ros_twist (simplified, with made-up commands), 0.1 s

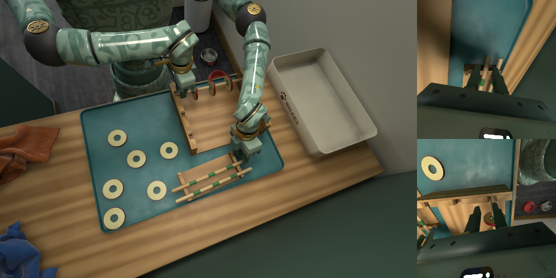R 470 111 922, 5 -1 -100, -99 -11 -4, 26. L 741 249 859, 38 3 -93, 92 6 38, 26. Base. Camera 843 -2 1527, -28 22 -93, 34 93 12

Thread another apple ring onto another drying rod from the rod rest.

right_twist: {linear: {x: 0.096, y: -0.093, z: 0.028}, angular: {x: -0.14, y: -0.30, z: 0.62}}
right_gripper: {position: 0.026}
left_twist: {linear: {x: 0.000, y: 0.000, z: 0.000}, angular: {x: 0.00, y: 0.00, z: 0.00}}
left_gripper: {position: 0.026}
cmd_vel: {linear: {x: 0.000, y: 0.000}, angular: {z: 0.00}}
